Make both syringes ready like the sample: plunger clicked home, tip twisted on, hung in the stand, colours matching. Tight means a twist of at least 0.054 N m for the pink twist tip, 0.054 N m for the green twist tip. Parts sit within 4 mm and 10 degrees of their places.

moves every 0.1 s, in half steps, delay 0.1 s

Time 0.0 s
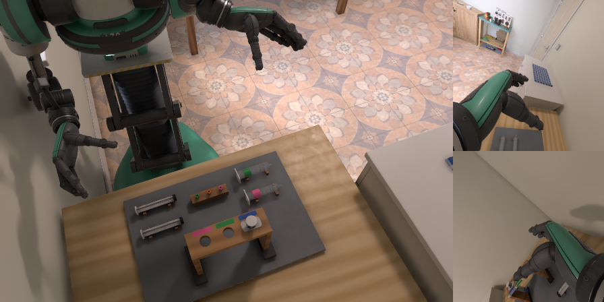C559 R422667339589505455455505411096t515488623i521606624m504606625r487607622l472604602e347717432 L521638388551546427419497441096t515512623i521394624m504394625r487393622l472396602e504584478

hold
B499502500
B497507499
B493514498
B490521496
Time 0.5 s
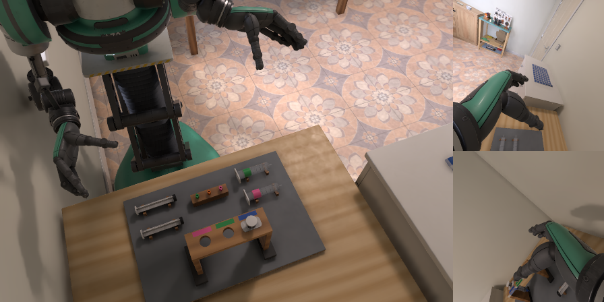C559 R422667339589505455455505411096t515488623i521606624m504606625r487607622l472604602e348717433 L522638389551546427419497441096t515512623i521394624m504394625r487393622l472396602e505584479

B487528496
B484533495
B482538494
B481541493
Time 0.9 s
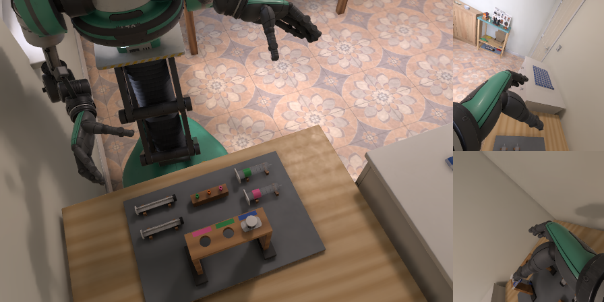C559 R432667347589505454454505411096t515488623i521606624m504606625r487607622l472604602e356717441 L532638396550546427418497442096t515512623i521394624m504394625r487393622l472396602e514584485

B480544493
B479545493
B479545493
B479543493
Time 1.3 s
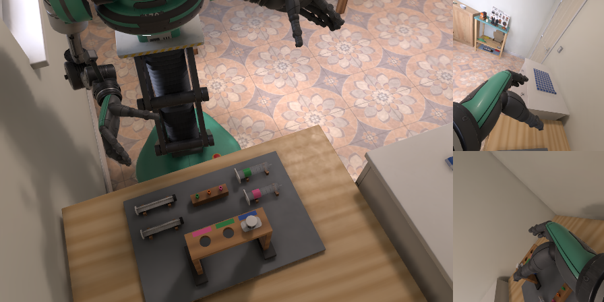C559 R445667359588505452452505412096t515488623i521606624m504606625r487607622l472604602e371717453 L546638406548546426417497444096t515512623i521394624m504394625r487393622l472396602e530584495

B480541494
B482537494
B485532495
B488527496
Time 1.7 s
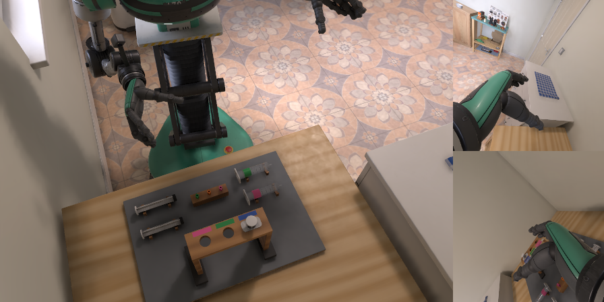C559 R457667370587505451451505413096t515488623i521606624m504606625r487607622l472604602e386717466 L559638415547546425416497446096t515512623i521394624m504394625r487393622l472396602e545584504

B491521497
B494513498
B497506499
hold
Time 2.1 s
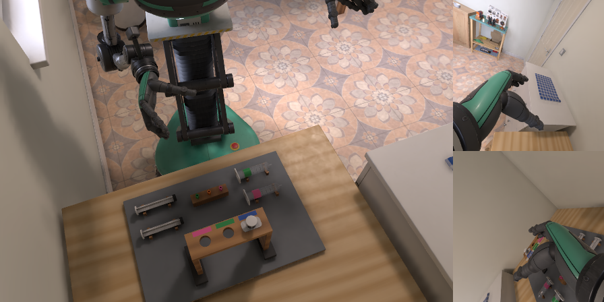C559 R464667375587505450450505414096t515488623i521606624m504606625r487607622l472604602e393717472 L566638419546546424416496446096t515512623i521394624m504394625r487393622l472396602e553584509

hold
hold
hold
hold
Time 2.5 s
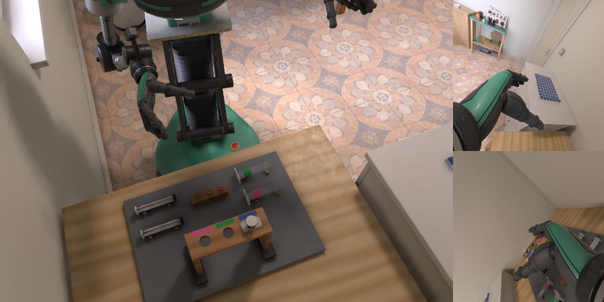C559 R463667374587505450450505414096t515488623i521606624m504606625r487607622l472604602e394717472 L565638418547546424416497446096t515512623i521394624m504394625r487393622l472396602e553584509

hold
hold
hold
R500504500 L498504499
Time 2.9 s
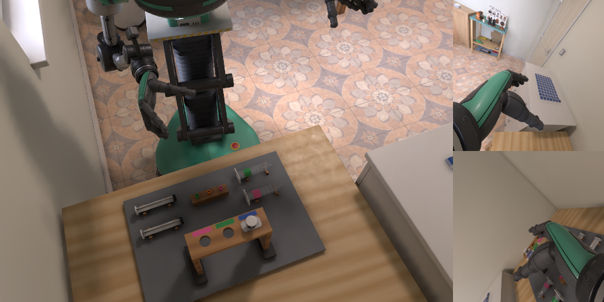C559 R463667375587505450450505414096t515488623i521606624m504606625r487607622l472604602e394717472 L565638418547546424416497446096t515512623i521394624m504394625r487393622l472396602e553584509

R500518500e500516500 L501516498e508520496
R501536498e501536498 L501534498e515544494
R500554497502500501500e501550498 L501552498502500501500e516560492
R501558498e500552503 L501558496e516558490
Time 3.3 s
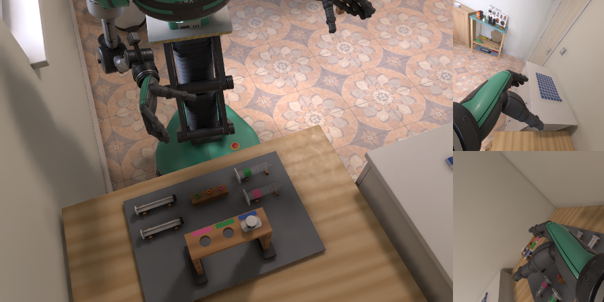C559 R463672374587506450450505414096t515488623i521606624m504606625r487607622l472604602e394720473 L565643418547546425416497446096t515512623i521394624m504394625r487393622l472396602e555588508

R501552498e500548503 L500552497e513556493
R500544500e501548498 L500544497e515556494
R499536502e502548494 L501544496503500500500e513554490
R500530503e503548490 L502544491e509552489
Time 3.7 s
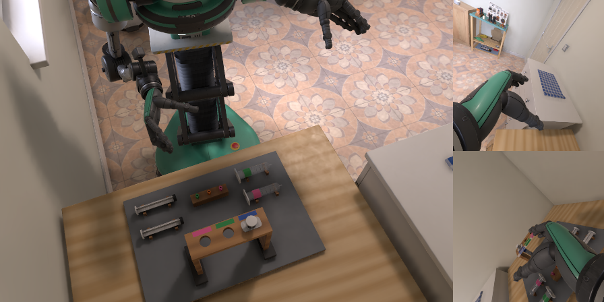C559 R463683374587506450450505414096t515488623i521606624m504606625r487607622l472604602e394730473 L565654417546547425416497446096t515512623i521394624m504394625r487393622l472396602e558599506

R500516503498500499500e504538485 L501530493e504542495
R500502503
R499496502
hold
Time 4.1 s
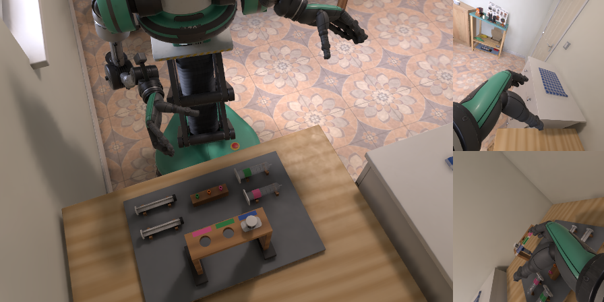C559 R463686374587505450450505414096t515488623i521606624m504606625r487607622l472604602e394738471 L566659416546548425416498446096t515512623i521394624m504394625r487393622l472396602e559608505

hold
hold
hold
Li499500500m500508500r500503501
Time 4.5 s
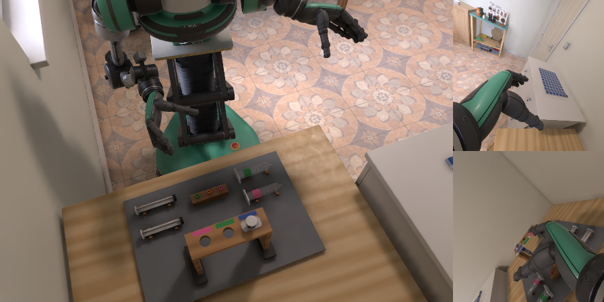C559 R463686374587505450450505414096t515488623i521606624m504606625r487607622l472604602e394737471 L565659416546548425416497446096t515512623i521394624m504394625r487393622l472396602e559607505

Li497500500m500530494r500525500l501510505
Li495500500m501553474r501555484l504540505
Li495500500m502551453r502558458l507562483
R500500500 Lm502529458r502537447l506551456
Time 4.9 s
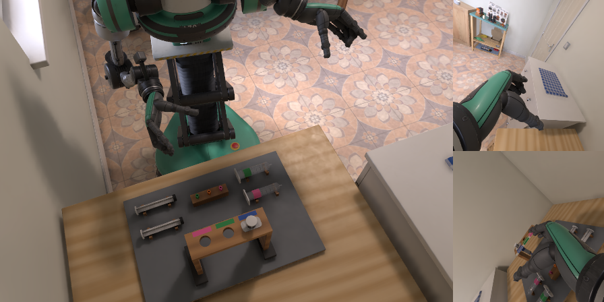C559 R463686375587505450450505414096t515488623i521606624m504606625r487607622l472604602e394737471 L565659416546548425416497446080t515512623i517395624m505439609r488437614l474424610e559607505

Lm501509476l503523457
Lm500501492l500502476
Lr501500495l500499492
Lm500500499l500500496
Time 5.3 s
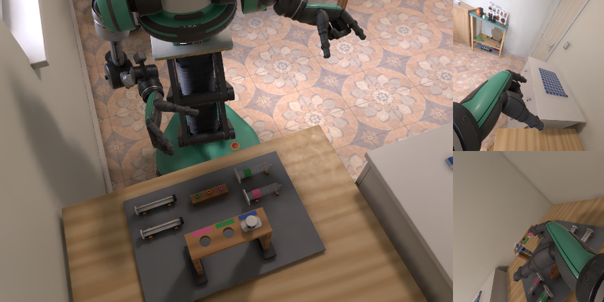C559 R463686374587505450450505414096t515488623i521606624m504606625r487607622l472604602e394737471 L565659416546548425416497446072t515512623i515395624m506456575r490460568l478461563e559607505

Rm500498500 Lr500500499
Ri498500500m500481499r500489501l500498501
Ri496500500m500456485r500458494l502476507
Ri495500500m502445462r502437467l506446496
Rm502459456r503450448l507439468
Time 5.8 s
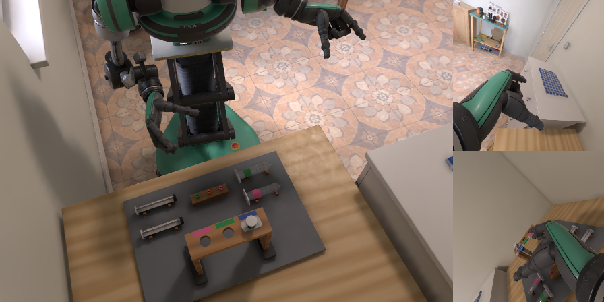C559 R463686374587505450450505414092t515488623i519606624m504583622r487590622l472597606e394737471 L565659416546548425416497446072t515512623i515395624m506456574r490460566l478461560e559607505

Ri498500500m502483469l505462455
Rl501489465
Rm500499494l500500486
Rm500500496r500500495l501500495
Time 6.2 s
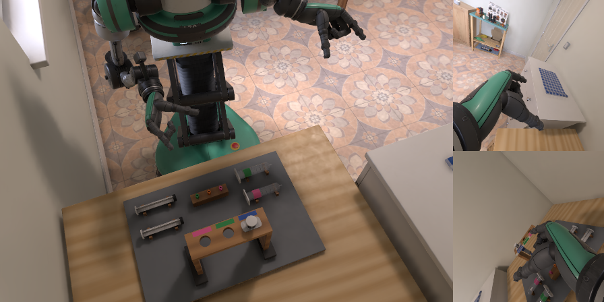C559 R463686374587505450450505414072t515488623i516605624m506544579r490540571l479538566e394737471 L565659416546548425416497446072t515512623i515395624m506456574r490460566l478461560e559607505

Rl501501496
Rr500500498l501500498 L500502500500500503500
Rr500500499l500501499 L500510497499500507500
L498520496499502514500e509508502
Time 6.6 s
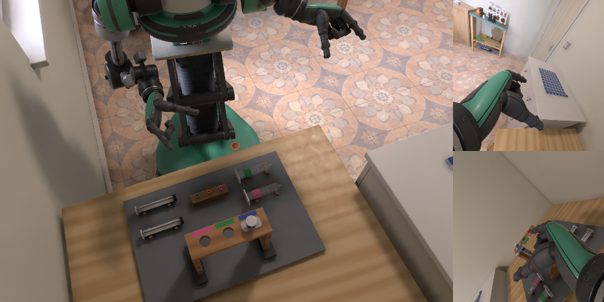C559 R463686374587505450450505414072t515488623i515606624m506544575r490540567l479539560e394737471 L565659416546548425416497446072t515512623i515395624m506456574r490460566l478461560e559608505

L496532492497502523500e515512504
L490540490494504533500e522518507
L484550485491504544500e529526508
L477558481489506552500e533532511
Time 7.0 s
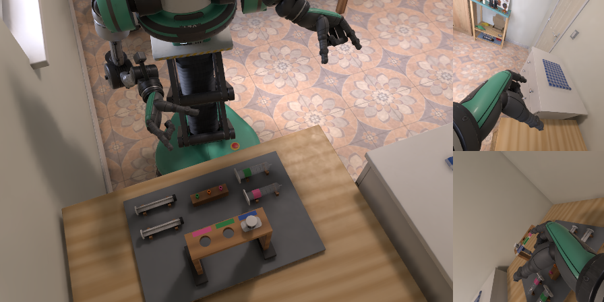C559 R463686374587505450450505414072t515488623i515606624m506544575r490540566l479539560e394737471 L565664415539552424416486447072t515512623i515395624m506456574r490460566l478461560e562610506

L465564477487506561500e537540511
L452562474485504570500e540548511
L438558471482504577500e544556509
L424550467478502585500e547562509
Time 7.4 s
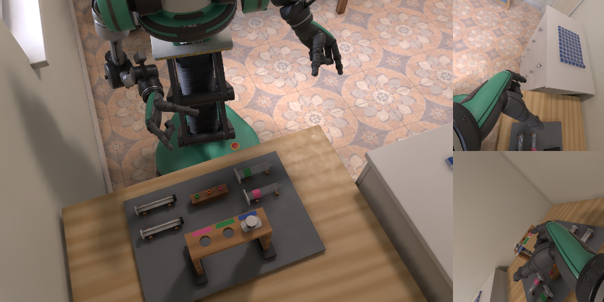C559 R463686374587505450450505414072t515488623i515606624m506544575r490540566l479539560e394737471 L556678410512555417430446454072t515512623i515395624m506456574r490460566l478461560e569617508

L412536463476500594500e546568506
L403522458476498601500e546578501
L398498455474496607500e544586499
L399478453474492612500e542592495
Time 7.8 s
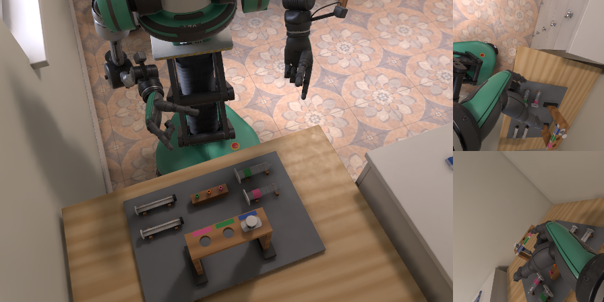C559 R463686375587505450450505414072t515488623i515606624m506544575r490540566l479539560e394737471 L538685402481538409478408466072t515512623i515395624m506456574r490460566l478461560e578630509

L409454450475488618500e537596489
L425438450477484622500e531600481
L445424451480482625500
L466422450484478626500
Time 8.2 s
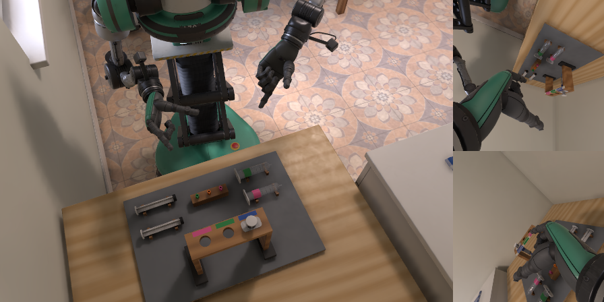C559 R463686375587505450450505414072t515488623i515606624m506544575r490540566l479539560e394738471 L520676392474501404555418485072t515512623i515395624m506456574r490460566l478461560e585649506

L488426447489476627500
L510440446494474626500
L524458447500472622500e494604449
L533482449505470619500e487596446
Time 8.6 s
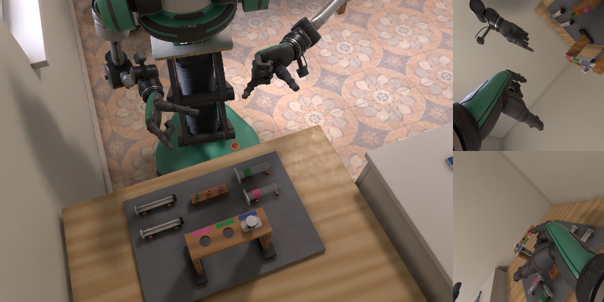C559 R463686374587505450450505414072t515488623i515606624m506544575r490540566l479539560e394737471 L518661381501480402599490503072t515512623i515395624m506456574r490460566l478461560e588670499

L536508452511470614500e479590443
L532536457519470607500e469590442
L521558461524470598500e466580440
L508574468527470588500e460568438
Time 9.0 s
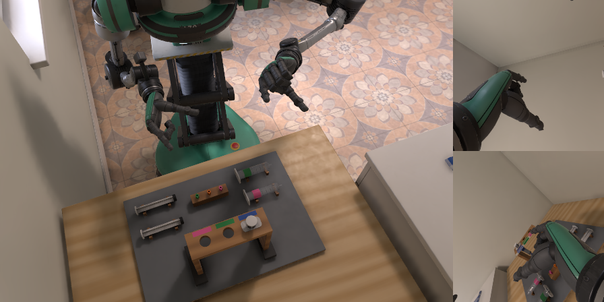C559 R463686374587505450450505414072t515488623i515606624m506544575r490540566l479539560e394738471 L526663372530501405574562524072t515512623i515395624m506456574r490460566l478461560e584688488

L493586477529470579500e457560438
L477590487534472570500e453554440
L464592497535476561500e452546441
L454590507536478551500e452538444
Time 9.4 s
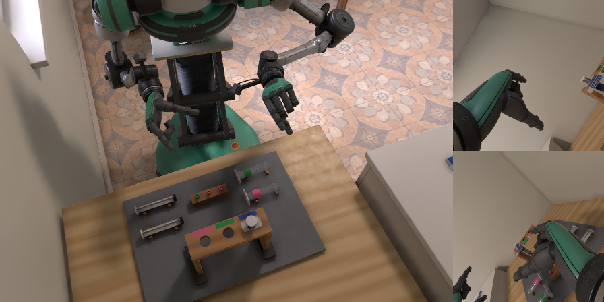C559 R463686374587505450450505414072t515488623i515606624m506544575r490540566l479539560e394737471 L526681367537539416523584549072t515512623i515395624m506456574r490460566l478461560e576700476

L448584514535480543500e453532447
L444576522535482536500e453526450
L445568528533484529500e457520455
L447558532531486522500e460516460
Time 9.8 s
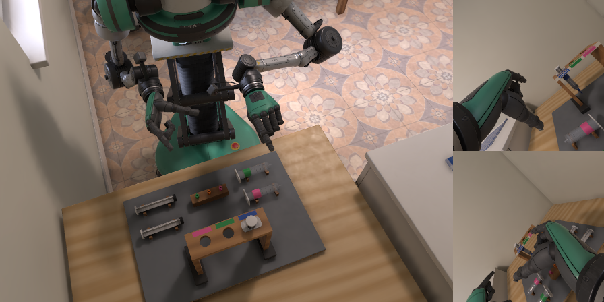C559 R463686374587505450450505414072t515488623i515606624m506544575r490540566l479539560e394737471 L515700370530569434489571569072t515512623i515395624m506456574r490460566l478461560e567707466

L451548533528490517500e463512466
L456538529524492512500e467510471
L464530525519494508500e473508476
L473522522515494507500e479504481
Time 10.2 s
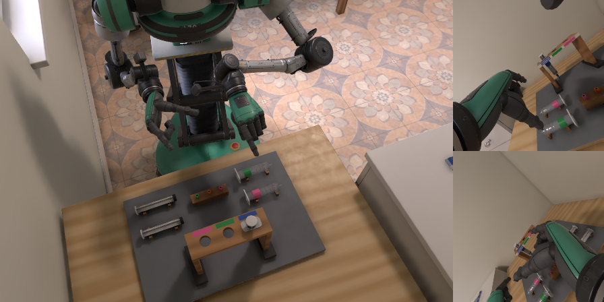C559 R463686374587505450450505414072t515488623i515606624m506544575r490540566l479539560e394737471 L506710376525582449476556579072t515512623i515395624m506456574r490460566l478461560e559710459

L481516518512496504500e486502486
L490506510
L496504505
hold
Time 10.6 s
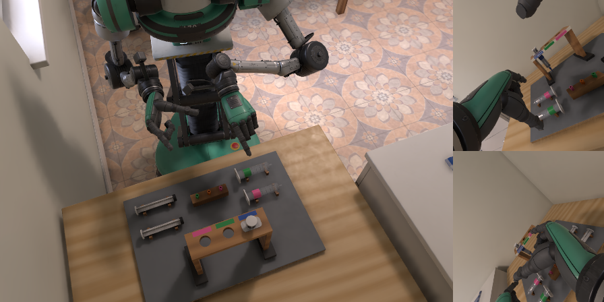C559 R463686374587505450450505414072t515488623i515606624m506544575r490540566l479539560e394737471 L501714381524588458471547583072t515512623i515395624m506456574r490460566l478461560e556711456

hold
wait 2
R497502498500498503500 L500500500i500502501
R479514488496494515500t500506501i500495501 L500508500t500494502i500512502
R456530475493486528500t500511501i500489501 L500516500t500489501i500517501
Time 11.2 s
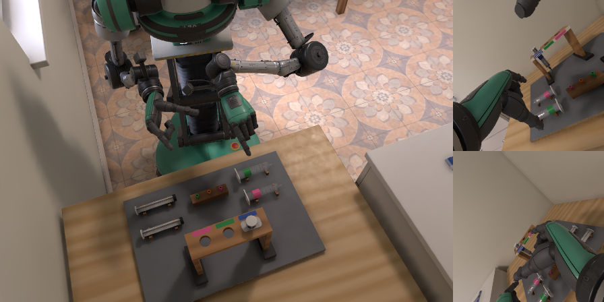C559 R463686374587506451450505413072t515488623i515606624m506544575r490540566l479539560e394737471 L501715381524588458471547583072t515512623i515395624m506456574r490460566l478461560e556711456

R436542464490480541500t500512501i500488501 L500524500t500489501i500514500
R424548457488478547500t500513500i500487500 L498526499502498501500t500489500i500510500
R421550455487476551500t500513500i500487500e344394465 L501528498t500489500i500511500
R424552455487476551500t500513500i500487500e357372465 L501528498t500488500i500513500
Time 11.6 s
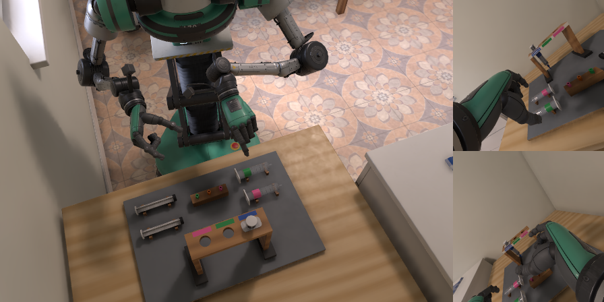C559 R452695368588525460462487408051t515501624i516591625m506544575r490540566l479539560e370728465 L501719381524588459470547583050t515500625i515413625m506456574r490460566l478461560e556712458

R425550456489476552500t500513500i500487500e381358464 L501528498t500489500i500511500
R427552457489476552500t500511500i500488500 L501526498t500490500i500505500
R427552457489474552500t500509500i500495500 L502522497t500490500i500502500
R427554457487476551500t500501500i500496500 L505520494t501488498i502515497m500500499r500500499l501499498
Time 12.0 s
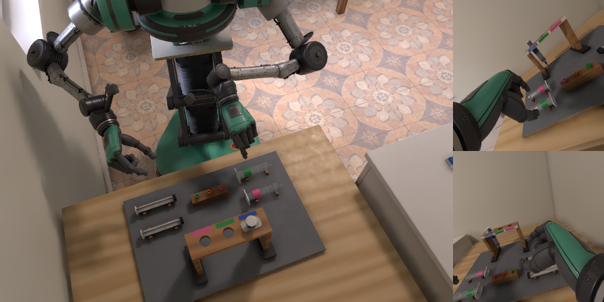C559 R438707360580553472487470405027t515517624i516575625m506544575r490540566l479539560e345701458 L501725380524588459470547583030t515486625i515426625m506456574r490460566l478461560e556713460

R425552456487478551500t500502500 L506518492t500501500i500501500m500500501r500500501l501500499
R431556458489478550500t500503499i500495499 L506518492t500499500i499500500m500500501r500500501
R443556462489480545500t501519495i502482495m500500497r500500498l500500498 L505516494t499502500i498493501m500500501r500500501
R462560467493482538500t500502500i500499500m500500499r500501500l500500499 L503516492t500499500
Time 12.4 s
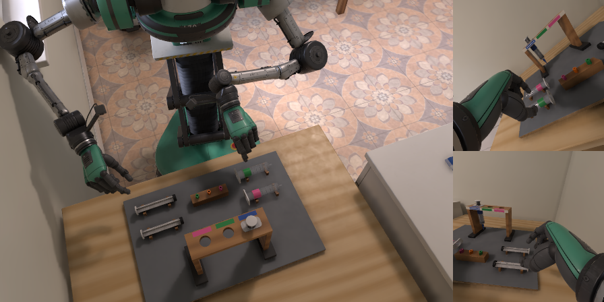C559 R423720351561576479515462409021t515521624i516570625m506544575r490540566l479539560e339681451 L502729379524588459470546583022t515480624i516430625m506457575r490460566l479461559e557714461

R487558477496488525500t501512498i501490498m500500498r500501498l500500499 L502514494i500498500
R508550483497494513500t499492502i498510502m500500502r500500501l500500501 L502512494
R513532493 L502506497
Rt499491502
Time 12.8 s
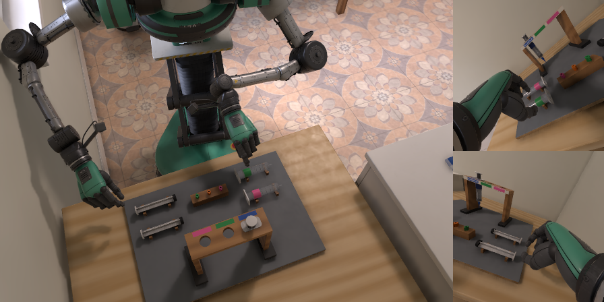C559 R418732346548586481531463412006t516532623i516562623m506544573r490540565l479539559e343686447 L502732377524588459470546583022t515479624i515428625m506457575r490460566l479461559e557714462

R500500500 L502500501
L499500502
R500500500
hold
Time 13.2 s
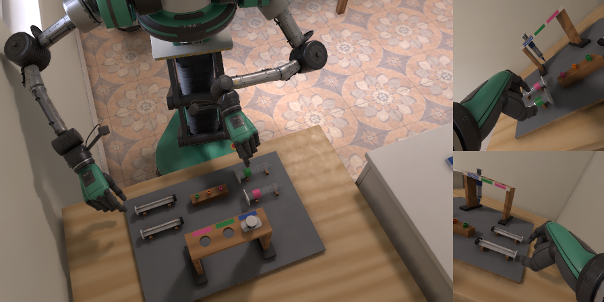C559 R419733346547586480531463412019t515523625i515570625m506544575r490540566l479539560e343687446 L503732377524588459470547583022t515479624i515427625m506457575r490460566l479461559e557714462

hold
R508508503 L504508498
R515516507500498500500 L508516496500500497500
R522524507500496500500 L511524493e508496503
R523528506499496502500 L511526493e508496503
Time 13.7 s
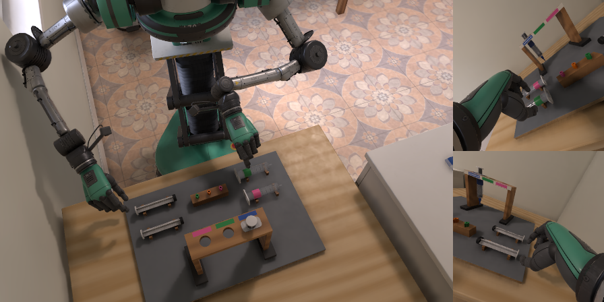C559 R420735346547586480531463413019t515523625i515571625m506544575r490540566l479539560e344688446 L503734377524588459470547583022t515479624i515427625m506457575r490460566l479461559e557715463

R522530505 L509524492
R519530502 L509524492
R514526498 L507520491
R514522496 L506518492
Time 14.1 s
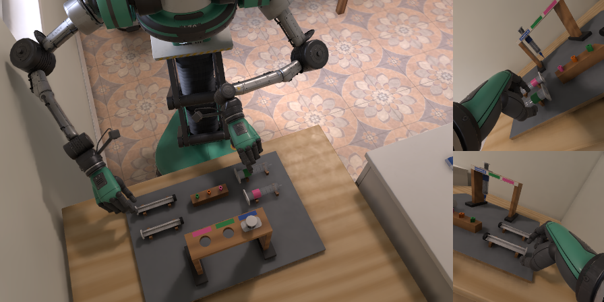C559 R425741347547586481533462413019t515523625i515571625m506544575r490540566l479539560e346692445 L505739375525588459471547583022t515479624i515427625m506457575r490460566l479461559e558714463

R511516496 L502512494
R507510498 L502508497
R501506498 L501506498
hold
